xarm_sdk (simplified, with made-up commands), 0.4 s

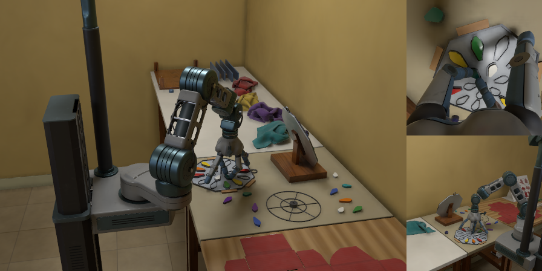R 408 160 29, 0 1 -100, -51 86 1, 14, tips 0 -17 157, 114 0 147, 0 16 156, -106 0 151. Base. Camera 20 -1304 884, 17 89 -42, 98 -19 0
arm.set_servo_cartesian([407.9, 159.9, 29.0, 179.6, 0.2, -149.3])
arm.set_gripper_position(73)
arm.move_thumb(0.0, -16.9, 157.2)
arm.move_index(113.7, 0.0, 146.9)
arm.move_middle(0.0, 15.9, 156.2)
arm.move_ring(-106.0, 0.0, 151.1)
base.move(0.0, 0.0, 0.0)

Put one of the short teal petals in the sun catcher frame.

arm.set_servo_cartesian([415.0, 152.2, 47.8, 179.6, 0.1, -150.3])
arm.set_gripper_position(188)
arm.move_thumb(0.0, -26.9, 157.6)
arm.move_index(122.9, 0.0, 138.8)
arm.move_middle(0.0, 27.3, 157.2)
arm.move_ring(-121.6, 0.0, 140.3)
